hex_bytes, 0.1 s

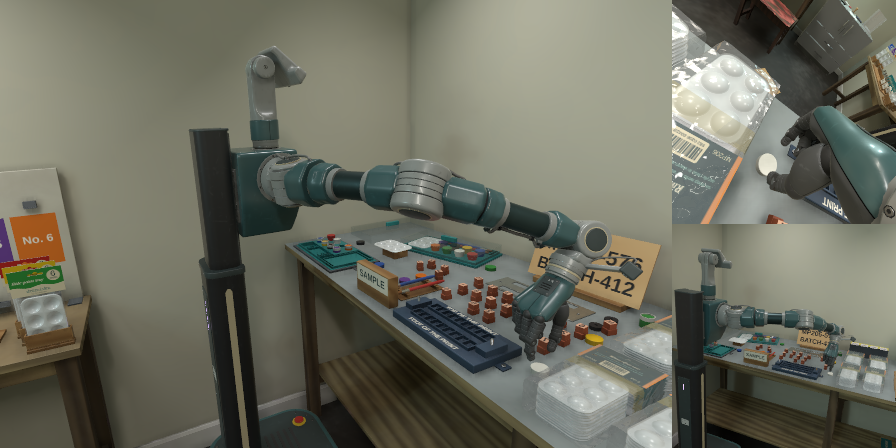R 366 437 690, 0 100 2, -90 1 -44, 24, tips 15 20 125, 15 74 126, 6 44 74, -10 40 66, -21 39 59. Base. Camera 488, -1 25 97, 100 4 0

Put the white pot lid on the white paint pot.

7F47EE88C7EF81A801BF4800800800800800800800800800800800800800800800800800800
